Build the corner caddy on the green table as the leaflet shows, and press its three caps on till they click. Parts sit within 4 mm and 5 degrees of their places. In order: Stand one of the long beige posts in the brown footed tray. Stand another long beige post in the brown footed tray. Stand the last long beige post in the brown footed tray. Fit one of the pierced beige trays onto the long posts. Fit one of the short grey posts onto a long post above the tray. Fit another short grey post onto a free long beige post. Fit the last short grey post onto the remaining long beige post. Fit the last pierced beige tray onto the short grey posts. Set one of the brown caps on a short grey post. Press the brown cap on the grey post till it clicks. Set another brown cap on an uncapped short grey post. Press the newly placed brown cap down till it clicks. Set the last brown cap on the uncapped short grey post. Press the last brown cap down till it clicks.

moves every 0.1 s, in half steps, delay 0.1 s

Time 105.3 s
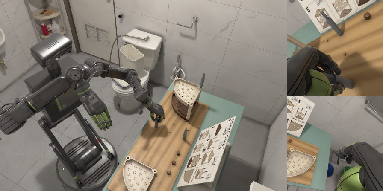C548 R459710405499600500572501431096t515488623i521606624m504606625r487607622l472604602e379682382 L526810474500600500403500523016t515469625i521438625m504438626r488441622l473439609e482785550

L498446500i500507499r500505500l500506500
L496438502t500497499i499502499m500502499r500501500l500501500
L496456500t501492498i499502498m500503499
Lt501488497i499503498m500503499
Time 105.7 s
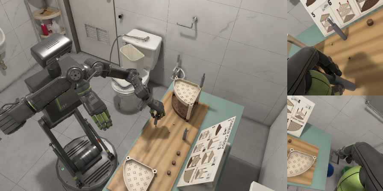C548 R459710405499600500572501431096t515488623i521606624m504606625r487607622l472604602e379682382 L526801474500600500403500523016t515471624i522441626m504438625r488446622l472445610e485783548

hold
Lt500494499
L500496504i500504499
L506480523500494500500
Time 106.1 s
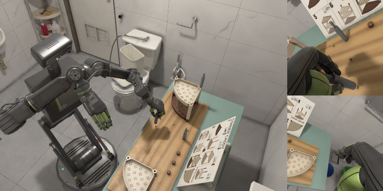C548 R459710405499600500572501431096t515488623i521606624m504606625r487607622l472604602e379682382 L526799474500600500403500523014t515468624i521440625m504439625r488445622l472444610e486782548

L517462545498488498500
L525448564498484498500
L531440574500482498500
L534434577500482498500e505456542
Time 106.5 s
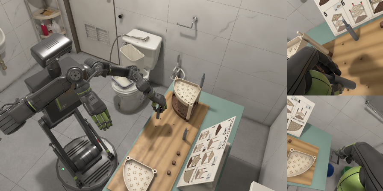C548 R459710405499600500572501431096t515488623i521606624m504606625r487607622l472604602e379682382 L530792482501600499401501516014t515469624i521440625m504439625r488445622l472444610e486779553

L534432577500482498500e504438550
L532436577502482498500e501440546
L534436579502482498500e497442544
L534438579502484498500e496458532
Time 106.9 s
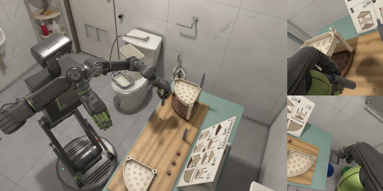C548 R459709405499600500572501431096t515488623i521606624m504606625r487607622l472604602e379682382 L538779499502600499400502502014t515469624i521440625m504439625r488445622l472443610e486767562

L534438581504484498500
L536444581504482498500
L540448583504482498500t500492498
L542454585506482498500t500491497i500505499m500503499
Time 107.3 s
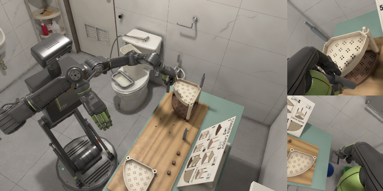C548 R459709405499600500572501431096t515488623i521606624m504606625r487607622l472604602e379683382 L547767517503600501401503489014t515469624i521440625m504439625r488445622l472443610e486761567

L542458585506482498500
L542464581506482498500t501491498m500504499
L543468573506484500500t501491498
L532476555506488500500
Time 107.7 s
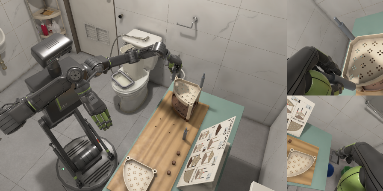C548 R459710405499600500572501431096t515488623i521606624m504606625r487607622l472604602e379683382 L557758535503600505403504476013t515468624i522440626m504438625r488445622l472443610e487756568

L521484536504492498500
L509492517t500493498r500501500
L502494506502498498500t500494499i499504499
hold
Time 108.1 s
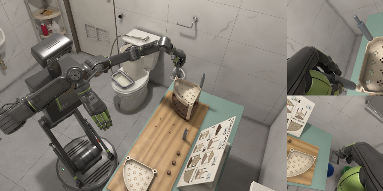C548 R459710405499600500572501431096t515488623i521606624m504606625r487607622l472604602e379683382 L563755544502600508405504470013t515468624i522440626m504439625r488445622l472443610e488752569

L496498500
L496500500t500493498
L496510500498500498500
L496522502
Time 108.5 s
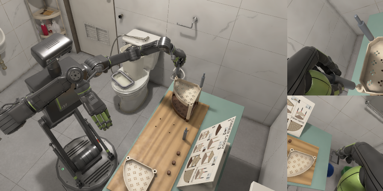C548 R459710405499600500572501431096t515488623i521606624m504606625r487607622l472604602e379683382 L563755544502600509405505470014t515469625i521440626m504439625r488446622l472443610e488752569

L496524502498500498500e490524501
L498522502
L496522500
L496524500
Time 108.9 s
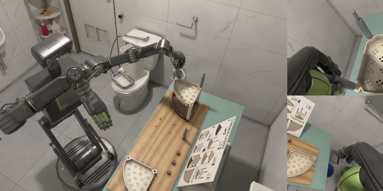C548 R459709405499600500572501431096t515488623i521606624m504606625r487607622l472604602e379682382 L563760544504600507405506470014t515469624i521440626m504439625r488446622l472443610e486757569

L498524500
L498522500
L496512500
hold
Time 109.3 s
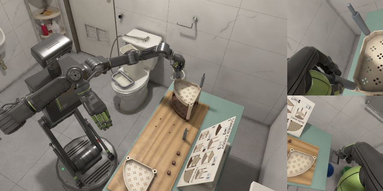C548 R459710405499600500572501431096t515488623i521606624m504606625r487607622l472604602e379683382 L563766544504600507405506470014t515469624i521440626m504439625r488446622l472443610e484761568

hold
L496494500t500497499i500502499m500502499
L498492500t500499500i500501500m500501500
L498490500t500502500i500498500m500498500r500498500l500498500
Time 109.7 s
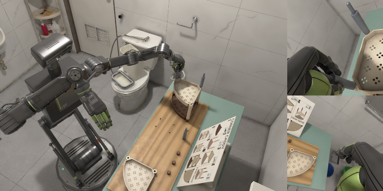C548 R459710405499600500572501431096t515488623i521606624m504606625r487607622l472604602e379683382 L562766544504600507405506470014t515469624i521440626m504439625r488446622l472443610e484762568

L496484500t500504500i500495500m500495500r500495500l500495500
L496460500t500510500i500487500m500490500r500483500l499486500
L496438500t500511500i500486500m500488500r500485500l500482500
L498430496498506498500t500508500i500491500l500486500
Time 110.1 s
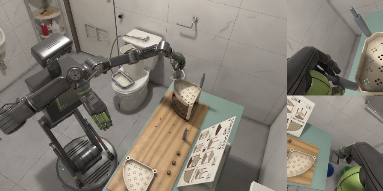C548 R459710405499600500572501431096t515488623i521606624m504606625r487607622l472604602e379683382 L563761544504600507405506470029t515476625i521432626m504432625r487436622l472434610e485759568

L499438488496514498500t500503500m500496500r500493500l501492499
L506468466492524495500
L512500441490532495500
L518522421490532495500e502494500
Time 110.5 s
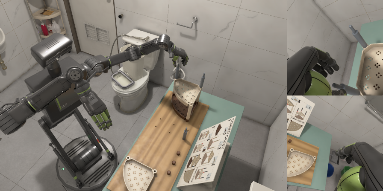C548 R459709405499600500572501431096t515488623i521606624m504606625r487607622l472604602e379682382 L564752539506600503402507482040t515481625i521426626m504426625r487426622l472423609e488752568

L519528409490530495500
L515532401490526497500
L514532399492524497500
L507528410494520498500
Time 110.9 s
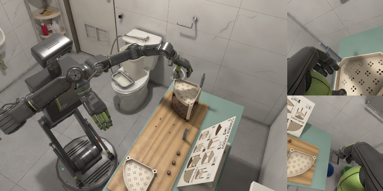C548 R459710405499600500572501431096t515488623i521606624m504606625r487607622l472604602e379683382 L568759519508600495400508503040t515481625i521426626m504426625r487425622l472423609e489748568

L502522424494518498500
L499522428494516498500e496360498
L498526422496516500500e506358470
L493532409496518502500e522400445
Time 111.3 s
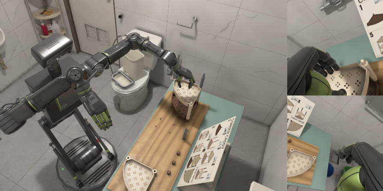C548 R459709405499600500572501431096t515488623i521606624m504606625r487607622l472604602e379683382 L569764503508599492402509516040t515481625i521426626m504426625r487425622l472423609e489726569

L491534399498518502500e531434432
L492538395500518502500
L494542397502518502500
L493544399504516502500
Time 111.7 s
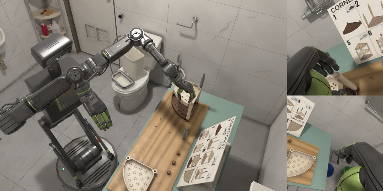C548 R459710404499600500572501431096t515488623i521606624m504606625r487607622l472604602e379683382 L568773482505599491405507529040t515481625i521426626m504426625r487425622l472423609e495708555

L497550402506514502500
L503554404506512502500
L508558412508510503500
L510556421508508503500
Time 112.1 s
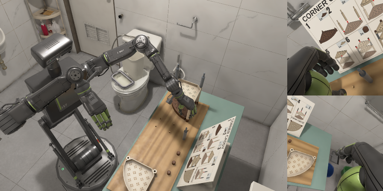C548 R459709404499600500572501431096t515488623i521606624m504606625r487607622l472604602e379682382 L569784462502600496408503538040t515481625i521426626m504426625r487425622l472423609e503705533

L508546440506506502500
L507530462504504500500
L503514482
hold
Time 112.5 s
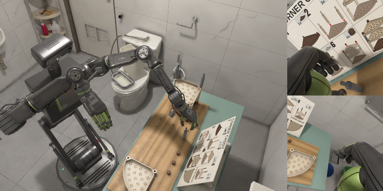C548 R459710404499600500572501431096t515488623i521606624m504606625r487607622l472604602e379682382 L571793451500600500409500542040t515481625i521426626m504426625r487425622l472423609e507710516

L496496500
hold
hold
R498508498e502510500 L498506500e500512498
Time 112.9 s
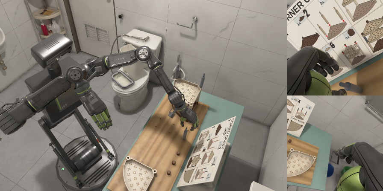C548 R459709405499600500572501431096t515488623i521606624m504606625r487607622l472604602e379682382 L571793450500600500409500542040t515481625i521426626m504426625r487425622l472423609e507710515

R496524500e502526500 L498522500e500528498
R496538500e502540500 L496538502e500542498
R496540500e502546500 L496540502e500546498
R496534500e504540500 L496532502e500540500
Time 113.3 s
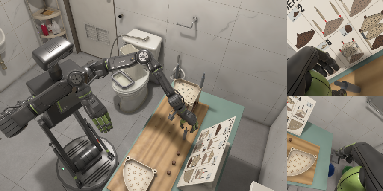C548 R459716404499600500572501431096t515488623i521606624m504606625r487607622l472604602e379687382 L571799450500600500409500542040t515481625i521426626m504426625r487425622l472423609e507715515

R496518500e504524500 L496516500e500526500
Le500508498
hold
hold
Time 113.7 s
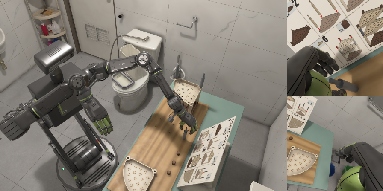C548 R459719404499600500572501431096t515488623i521606624m504606625r487607622l472604602e379693382 L571803450500600500409500542040t515481625i521426626m504426625r487425622l472423609e507721515

hold
L498500502t500496500i500502500m500502500r500502500l500502500
L496510506t500492500i500506500m500505500r500505500l500506500
L493522510m500505500r500505500
L493528508t500494500i500506500m500506500r500505500l500506500
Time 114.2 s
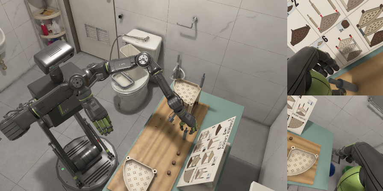C548 R459719404499600500572501431096t515488623i521606624m504606625r487607622l472604602e379692382 L571804451500600500409500542035t515478625i521428626m504428626r487427622l472425609e507721515

L496526504t500495500i500506500m500506500r500505500l500505500
L496518500t500495500i500506500m500506500r500505500l500505500
L498512500t500495500i500506500m500506500r500505500l500505500
L498506500t500495500i500506500m500506500r500506500l500505500
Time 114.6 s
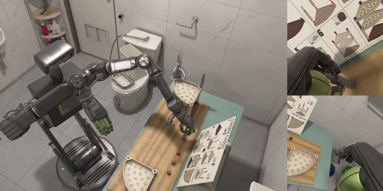C548 R459720404499600500572501431096t515488623i521606624m504606625r487607622l472604602e379692382 L571810452500600500409500542020t515470625i521436626m504435626r487434622l472432609e508723515

Lt500497500i500507500m500506500r500506500l500505500
Lt500497499i500503499m500501499r500508500l500508500
L496496500t501492497i500503498
L496482500t501486496i500504498m501501499
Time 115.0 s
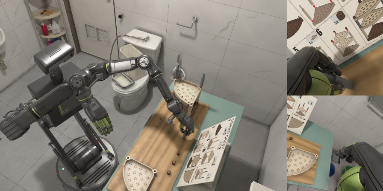C548 R459719404499600500572501431096t515488623i521606624m504606625r487607622l472604602e379692382 L571811452500600500409500542015t515470625i521440626m504440626r487441622l472439609e508723514

L496464500t501489497
L496444500t501493498
L496438502t501494498i499506498m500504498
L496456500
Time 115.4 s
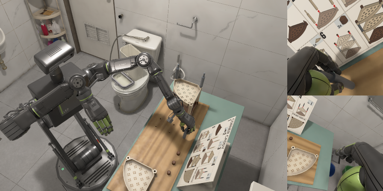C548 R459720404499600500572501431096t515488623i521606624m504606625r487607622l472604602e379692382 L571805452500600500409500542014t515467624i522439626m504437626r487445622l472443609e507721516

hold
L498496500
hold
L496494504
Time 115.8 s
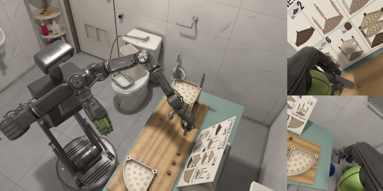C548 R459719404499600500572501431096t515488623i521606624m504606625r487607622l472604602e379692382 L570799452500600500409500542014t515468624i521439626m504439625r487445622l472443609e506719518

R496498502 L486482523496502498500
L477470546490502493500
L467456570487502491500
L462448579487504491500
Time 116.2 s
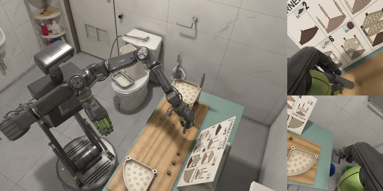C548 R459720404499600500572501431096t515488623i521606624m504606625r487607622l472604602e379692382 L569796456502600497410504543014t515468624i521439626m504439625r487445622l472443609e505716525

L462444583489502491500
L466444582490500493500t501491498
L472440582492498495500t501490497
L480436579494496498500t501489497i499506498e459582599
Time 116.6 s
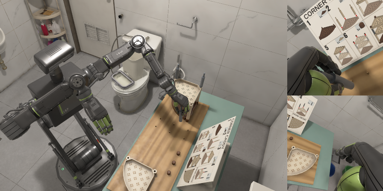C548 R459719405499600500572501431096t515488623i521606624m504606625r487607622l472604602e379692382 L561785473509599487411514543014t515468624i521439626m504439625r487445622l472443609e496718552

L495428568500492500500e473574562
L514422555506488504500t501490497e488522521
L537418539510486507500
L555420520513484509500
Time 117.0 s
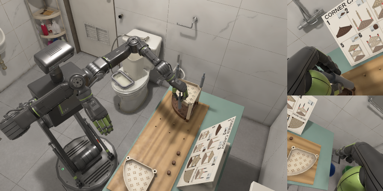C548 R459719405499600500572501431096t515488623i521606624m504606625r487607622l472604602e379693382 L561771488510598486409515538013t515467624i521439626m504438625r487445622l472443609e490731567

L566436497515486511500
L570454481513490511500
L556474478509494509500
L537486485506496504500
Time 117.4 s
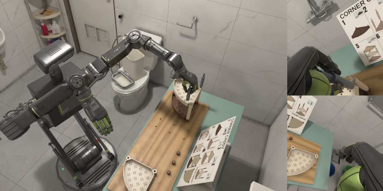C548 R459720404499600500572501431096t515488623i521606624m504606625r487607622l472604602e379693382 L575758489503600496405504529013t515467624i521439626m504438625r487445622l472443609e494711551

L517492493
hold
L496494502
hold
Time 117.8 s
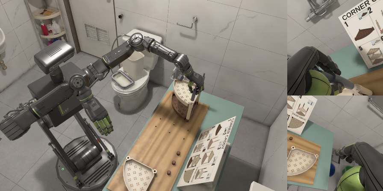C548 R459720405499600500572501431096t515488623i521606624m504606625r487607622l472604602e379692382 L580756487501600499404501528013t515467624i521439626m504438625r487445622l472443609e497709543

L496498500
L496510500
L494520500500500498500
L494524500
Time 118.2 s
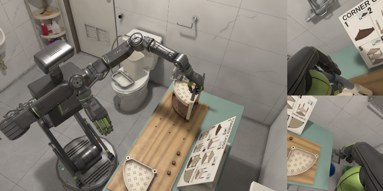C548 R459720404499600500572501431096t515488623i521606624m504606625r487607622l472604602e379692382 L580757487501600499404502528013t515467624i521439626m504438625r487445622l472443609e497709543

L496520500
L496522500
L496524500
L496524502
